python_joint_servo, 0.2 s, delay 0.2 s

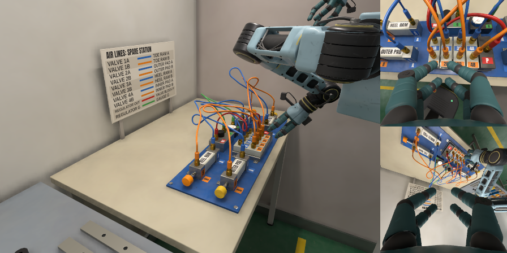R joints 123 80 -80 114 -53 86 77, 397 -231 500, 32 56 -77, -87 50 0, 26, tips 19 -21 131, 19 21 131, -19 21 131, -19 -21 131. L joints 93 -5 -120 116 -116 98 62, 337 26 119, 53 35 -77, 46 -88 -9, 16, tips 19 14 129, 19 -19 131, -19 -10 130, -19 10 130. Torso joints 810. Base. Camera -140 741 495, 76 -52 -40, -57 -82 -2
right.servo_j([2.155, 1.388, -1.403, 1.994, -0.922, 1.506, 1.338])
right.gripper.move(0.026)
right.move_thumb(0.019, -0.021, 0.131)
right.move_index(0.019, 0.021, 0.131)
right.move_middle(-0.019, 0.021, 0.131)
right.move_ring(-0.019, -0.021, 0.131)
left.servo_j([1.626, -0.090, -2.094, 2.030, -2.023, 1.718, 1.080])
left.gripper.move(0.016)
left.move_thumb(0.019, 0.014, 0.129)
left.move_index(0.019, -0.019, 0.131)
left.move_middle(-0.019, -0.010, 0.130)
left.move_ring(-0.019, 0.010, 0.130)
torso.move(0.810)
base.move(0.000, 0.000, 0.000)

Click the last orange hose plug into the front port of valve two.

right.servo_j([2.165, 1.384, -1.414, 1.990, -0.921, 1.505, 1.339])
right.move_middle(-0.019, 0.020, 0.131)
right.move_ring(-0.019, -0.021, 0.130)
left.servo_j([1.770, 0.250, -1.666, 2.121, -1.532, 1.727, 1.049])
left.gripper.move(0.025)
left.move_thumb(0.018, 0.021, 0.131)
left.move_index(0.019, -0.022, 0.131)
left.move_middle(-0.019, -0.021, 0.131)
left.move_ring(-0.019, 0.021, 0.131)
